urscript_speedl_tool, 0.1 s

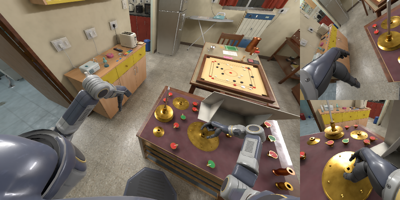R 373 654 270, -53 83 -16, -29 0 96, 30, tips 15 16 125, 15 78 125, 6 44 75, -10 41 66, -21 39 59. L -151 448 373, 0 100 0, -21 0 -98, 96, tips 15 12 123, 21 -106 124, 4 -106 125, -13 -107 122, -28 -104 102. Base. Head 12 49. Camera 1529, 0 76 65, 100 0 0

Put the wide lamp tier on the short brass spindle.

speedl(in_tool([-0.035, -0.002, 0.053, 0.00, 0.00, 0.00]), a=5) # right
rq_move(175) # right
set_thumb([0.000, 0.000, 0.000]) # right
set_index([0.000, 0.000, 0.000]) # right
set_middle([0.000, 0.000, 0.000]) # right
set_ring([0.000, 0.000, 0.000]) # right
set_little([0.000, 0.000, 0.000]) # right
speedl(in_tool([0.000, 0.000, 0.000, 0.00, 0.00, 0.00]), a=5) # left
rq_move(0) # left
set_thumb([0.000, 0.000, 0.000]) # left
set_index([0.000, 0.000, 0.000]) # left
set_middle([0.000, 0.000, 0.000]) # left
set_ring([0.000, 0.000, 0.000]) # left
set_little([0.000, 0.000, 0.000]) # left
set_base([0.000, 0.000, 0.00])
set_head([0.00, 0.00])
